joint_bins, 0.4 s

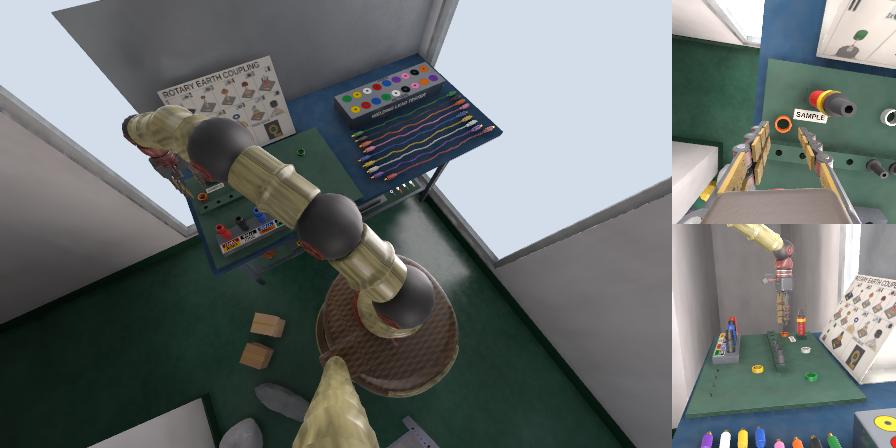R joints -28 52 14 53 0 61 17, 723 373 944, -1 0 -100, 19 -98 0, 47. Torso joints 268. Camera 35 168 1736, 36 -21 -91, -48 -88 1

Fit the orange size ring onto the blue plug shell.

128 132 129 126 128 125 128 90 128
